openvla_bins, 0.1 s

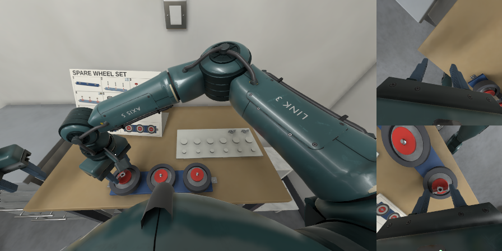R -216 150 405, 0 71 70, -36 65 -66, 48. L -476 165 371, 0 71 70, 84 -38 39, 55. Base. Head -10 45. Camera 483, 0 -71 -70

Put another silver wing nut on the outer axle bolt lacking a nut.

141 120 131 128 132 132 111 128 128 128 128 128 128 128 128 128 128 128 128
